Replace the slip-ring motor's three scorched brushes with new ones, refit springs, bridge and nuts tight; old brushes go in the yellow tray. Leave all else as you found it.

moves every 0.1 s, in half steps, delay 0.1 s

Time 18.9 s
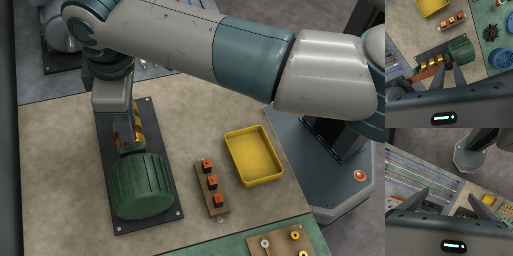C558 R514595459500600500551500414128e492555535 L471647340500600500499500400025e552576311

L503498499500492500500
L503498499500454500500
L503498499500410500500e495488509
L503498499500380500500
L503498499500368500500
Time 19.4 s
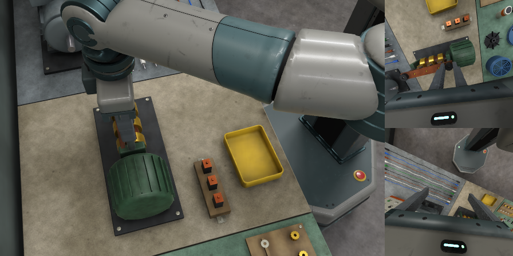C558 R514595458500600500551500414128e492555535 L471647340500600500523500403025e552575311

L504496498500364500500
L504496498498364499500
L504496498498364499500
L504496498500362500500
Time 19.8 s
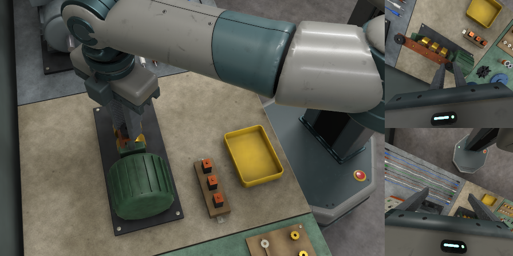C558 R514595459500600500551500414128e492555535 L471647340500600500586500449025e552573311

L505496496500362500500
L507496497500362500500
L507496497500364500500
L507496497501364498500e495484511
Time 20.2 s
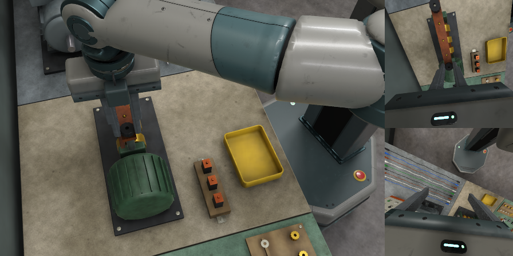C558 R514595459500600500551500414128e492555535 L471646340500600500596500529025e552571312

L507496497501364498500
L508494498501362498500
L508494498501362498500
L508494498501362498500
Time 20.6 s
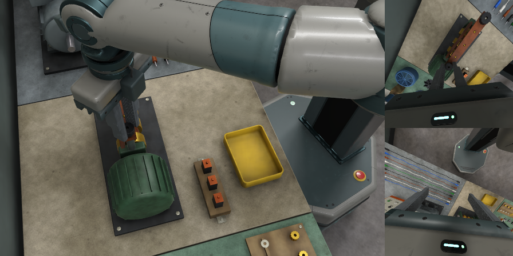C558 R514595459500600500551500414128e492554535 L471646340499600500543500590025e552568313

L507494500501364498500
L507494500501364498500
L507494500501364498500
L509494501501362498500
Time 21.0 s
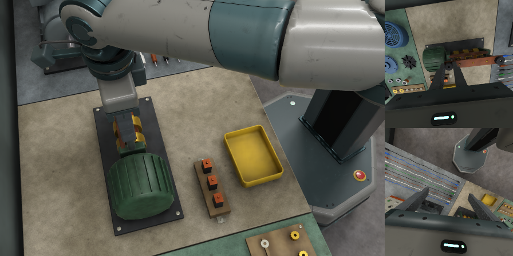C558 R514595458500600500551500414128e492554535 L471646340500600500453500588025e552565314

L509494501500362500500e496480514
L507492500500364500500e495478516
L506492501502364501500e495478516
L506492501502364501500
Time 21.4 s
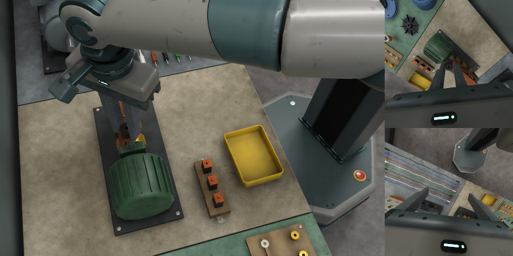C558 R514595458500600500551500414128e492554535 L471646340500600500403500525025e552561316

L506492501502362501500
L506492501500370500500
L506492501500410500500
L504492500500454500500
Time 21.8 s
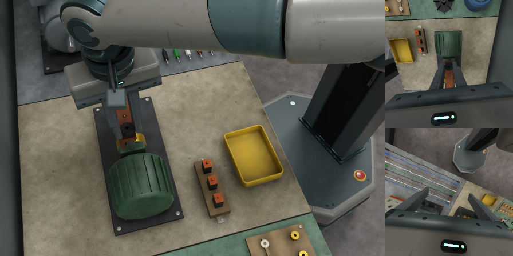C558 R514595458500600500551500414128e492555535 L471646340500600500415500448025e552557318

hold
hold
hold
L504492500500500500510
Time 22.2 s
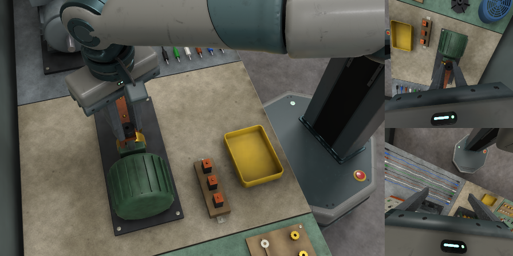C558 R514595458500600500551500414128e492555535 L471646340500600500422500438025e552557318

hold
hold
hold
L503502499500508500500
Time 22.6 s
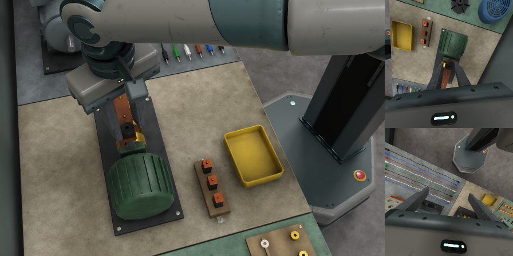C558 R514595459500600500551500414128e492555535 L471645340500600500422500438035e552556318

L503500499500546500500
L503500499500590500500
L504498500500620500500
L505500499500632500500
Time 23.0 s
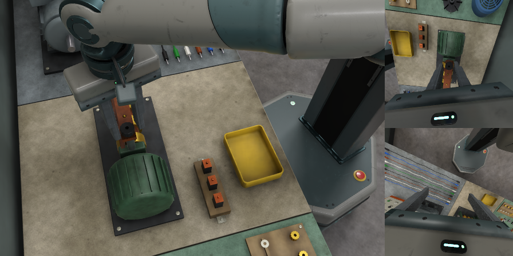C558 R514595458500600500551500414128e492555535 L471646340500600500409500458035e552558317

L503498499500636500500
L504500500500638500500
L503498499500636500500
L503498499500636500500e498520496
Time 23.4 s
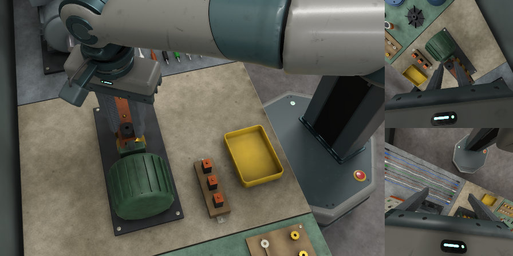C558 R514595458500600500551500414128e492555535 L471646340501600500412501547035e552563315

L503500499502636501500
L503498499502638501500
L503500499500636500500
L503498499500636500500
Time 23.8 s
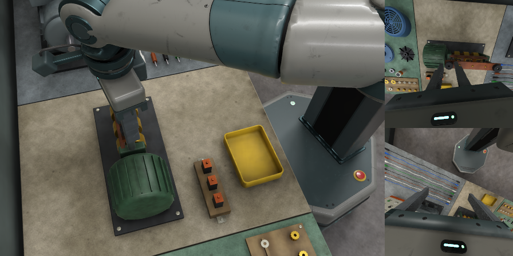C558 R514595459500600500551500414128e492554535 L471646340500600500475500597035e552567313

L503498499500636500500
L504498500500638500500
L504500500500638500500
L504500500500636500500e500512500
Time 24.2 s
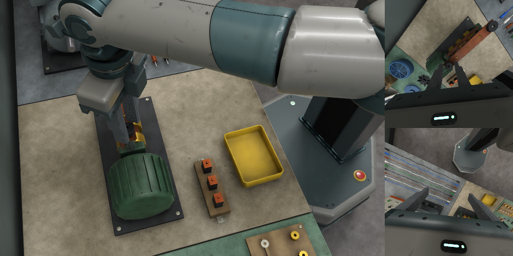C558 R514595459500600500551500414128e492554535 L471646340500600500545500589035e552569313

L503498499500636500500
L503498499500636500500
L503498499500636500500
L503500499500636500500
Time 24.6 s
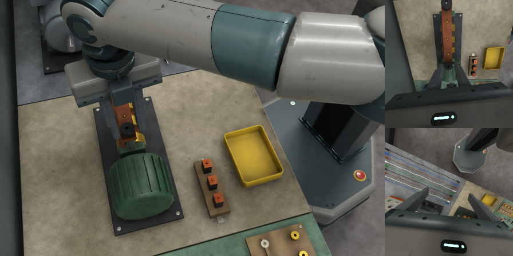C558 R514595458500600500551500414128e492555535 L471646340500600499596500527035e552571312

L503500499500636500500
L504498498500638500500
L503498499500638500500
L503498499500636500500
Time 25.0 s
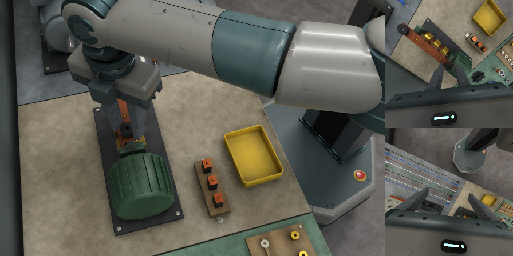C558 R514595458500600500551500414128e492555535 L471646340500600500585500447035e552573311

L504500500500636500500e496510502
L503498499500628500500
L503498499500590500500
L503498499500548500500
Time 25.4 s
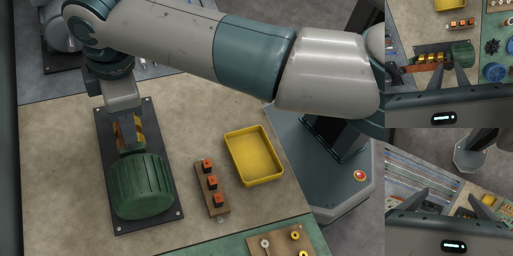C558 R514595458500600500551500414128e492555535 L471646340500600500520500402035e552575311

hold
L503498499500504500465
hold
hold
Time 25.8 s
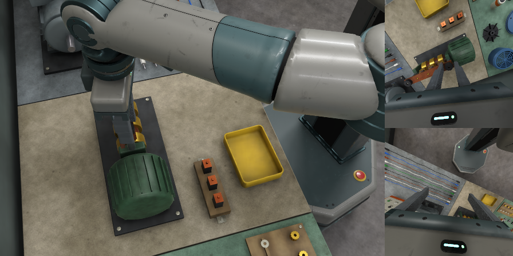C558 R514595458500600500551500414128e492555535 L471646340500600500498500400025e552576311

hold
L503498499500492500500
L503498499500452500500
L503498499500410500500
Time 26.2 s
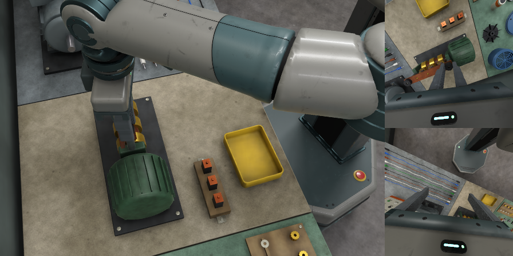C558 R514595458500600500551500414128e492555535 L471646340500600500507500400024e552575311

L503496499500378500500
L504496498500368500500
L504496498500364500500e495484509
L504496498500364500500
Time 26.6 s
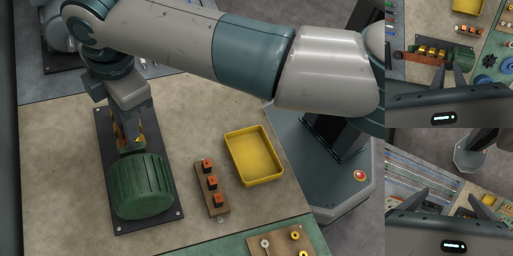C558 R514595459500600500551500414128e492555535 L471646340500600500566500425024e552575311

L504496498498362499500
L504496498498362499500
L505496499498362499500
L507496497500364500500
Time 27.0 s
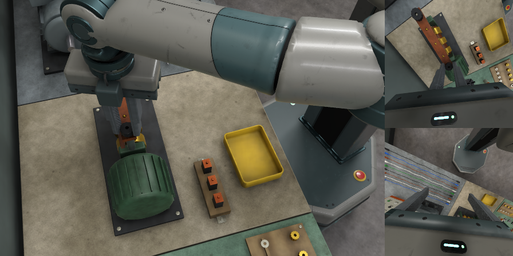C558 R514595458500600500551500414128e492555535 L471646340500600500600500509024e552571312

L507494497500364500500
L507494497501364498500
L507494497501362498500
L507494497501362498500
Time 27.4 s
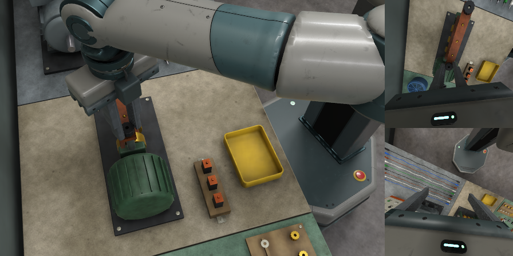C558 R514595459500600500551500414128e492554535 L471646340500600500561500579024e552569312

L508494498501362498500e495484511
L507494500501364498500
L507494500501364498500
L507494500501364498500
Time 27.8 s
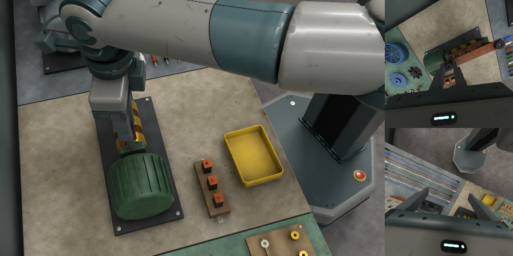C558 R514595459500600500551500414128e492554535 L471646340500600500493500600024e552567313

L507494500501364498500
L507492500500362500500
L507492500500362500500
L507492500500362500500e495478516
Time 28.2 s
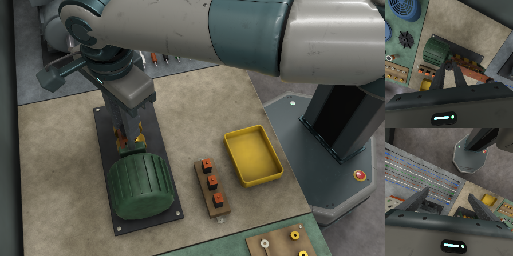C558 R514595458500600500551500414128e492554535 L471646340500600500415500553024e552563314

L506492501500364500500e497476517
L506492501502364501500e495478516
L506492501502364501500
L506492501500370500500
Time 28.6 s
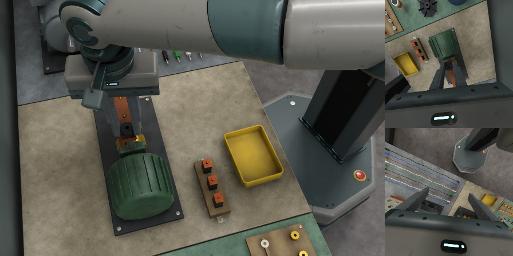C558 R514595458500600500551500414128e492554535 L471646340500600500401500484024e552560316

L506492501500410500500
L504492500500454500500
hold
L504492500500496500500
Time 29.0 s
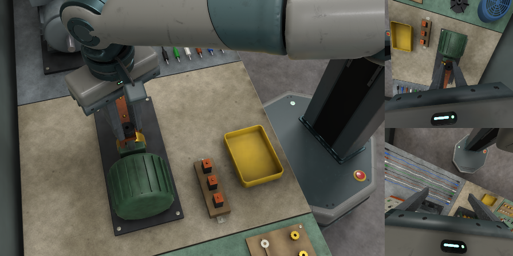C558 R514595458500600500551500414128e492555535 L471646340500600500421500439024e552557317

hold
hold
L504492500500500500510
hold
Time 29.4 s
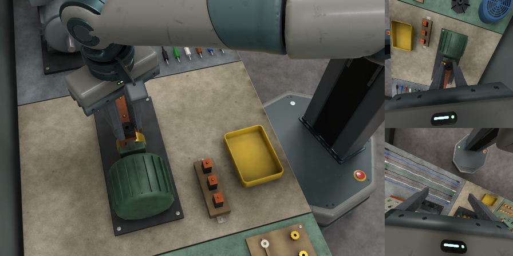C558 R514595458500600500551500414128e492555535 L471646340500600500422500438035e552557318

hold
hold
L503500499500508500500
L503500499500544500500
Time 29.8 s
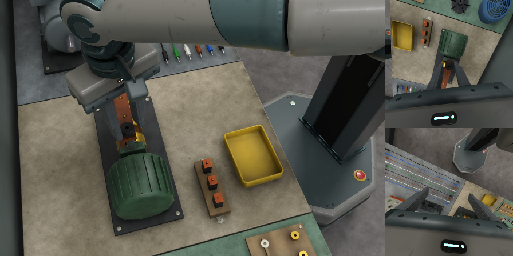C558 R514595459500600500551500414128e492555535 L471645340500600500422500438034e552557318

L504500500500584500500
L504500500500614500500
L503498499500624500500
L503498499500626500500
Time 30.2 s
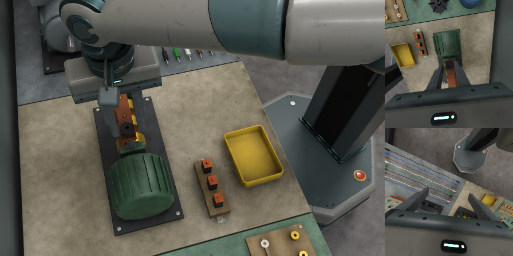C558 R514595458500600500551500414128e492555535 L471645340500600500401500483034e552559317

L503500499500628500500
L503500499502628501500
L504498498502628501500
L504498498500628500500e499516497
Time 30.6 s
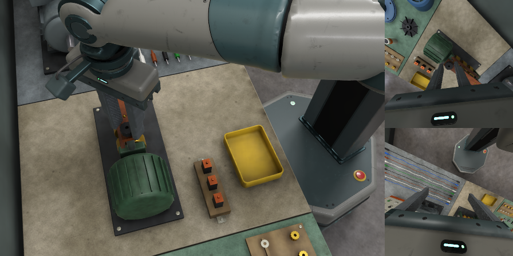C558 R514595459500600500551500414128e492555535 L471646340501600500418500557034e552563315

L504498498499628502500
L504500500500628500500
L504500500500628500500
L502500501500628500500
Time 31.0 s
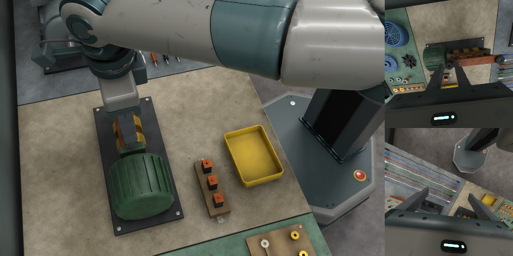C558 R514595459500600500551500414128e492555535 L471646340501600500481500598034e552566313

L503498499500628500500
L503498499500628500500
L503498499500628500500
L504500500500628500500
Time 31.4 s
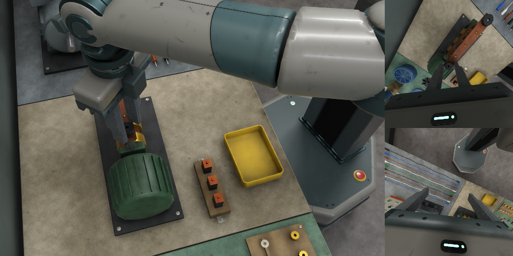C558 R514595458500600500551500414128e492555535 L471646340500600499556500583034e552569313

L503498499500628500500
L503498499500628500500e496510502
L503498499500628500500
L503500499500628500500
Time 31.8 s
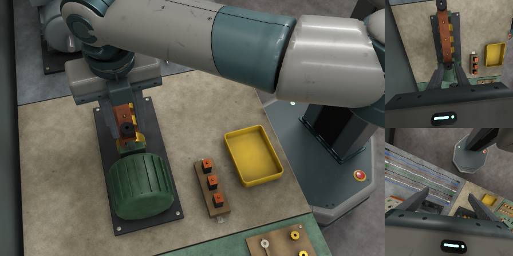C558 R514595458500600500551500414128e492555535 L471646340500600499598500520034e552571312

L504500500500620500500
L504500498500584500500
L503498499500544500500
hold
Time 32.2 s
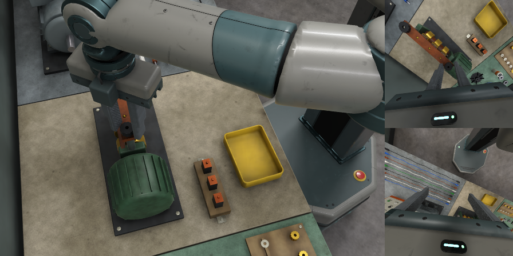C558 R514595458500600500551500414128e492555535 L471646340500600500591500458034e552573311

L503498499500502500465
hold
hold
L505498499500500500500
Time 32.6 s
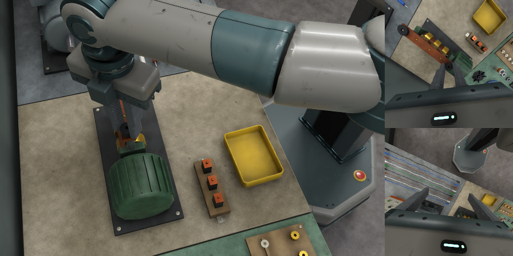C558 R514595459500600500551500414128e492555535 L471646340500600500589500455024e552573311

L505498499500494500500
L505496499500456500500
L505496499500416500500
L505496499500386500500
L505496499500374500500
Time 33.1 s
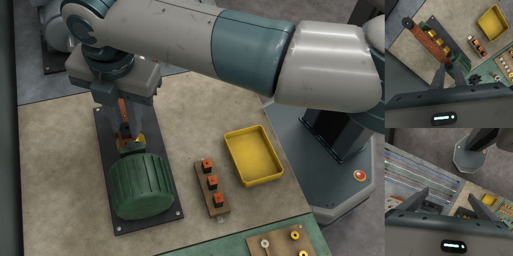C558 R514595459500600500551500414128e492555535 L471646340500600500597500475024e552573311

L505496499500370500500e497486510
L505496499500370500500
L505496499500370500500
L505494499500370500500
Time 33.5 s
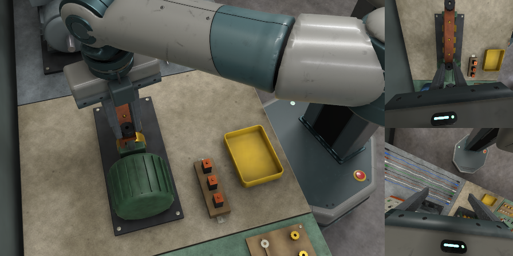C558 R514595459500600500551500414128e492555535 L471646340500600500587500549024e552571312

L505494499500370500500
L507494500500370500500
L507494500500370500500
L507494500500370500500e498480511
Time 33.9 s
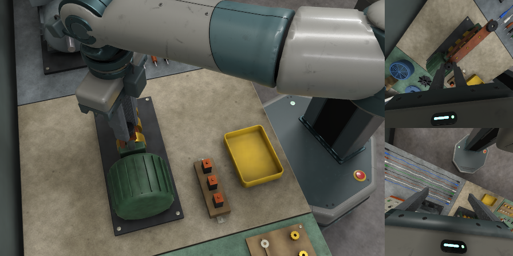C558 R514595458500600500551500414128e492555535 L471646340500600500527500596024e552568313

L507494500500372500500
L507494500500372500500
L507492500500370500500
L507492500500370500500
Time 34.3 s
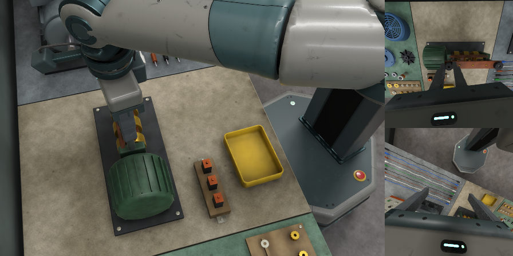C558 R514595458500600500551500414128e492554535 L471646340500600500453500588024e552565314

L507492500502370501500
L507492500502370501500
L506492501500370500500
L506492501500370500500
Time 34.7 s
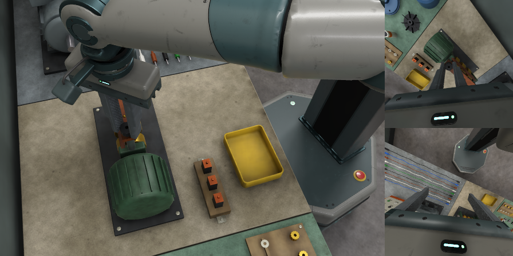C558 R514595458500600500551500414128e492554535 L471646340500600500404500529024e552562315

L506492501500370500500e496478518
L504492500500378500500e495478520
L504498500501414498500
hold
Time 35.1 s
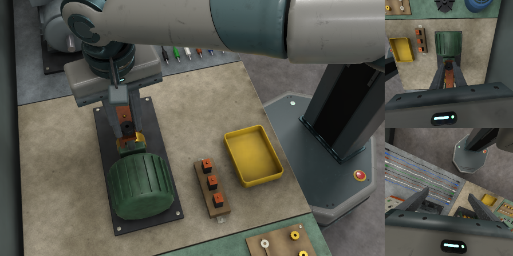C558 R514595458500600500551500414128e492555535 L471645340500600500415500447024e552557317

L504498498500486500500
hold
hold
L504484500500506500500
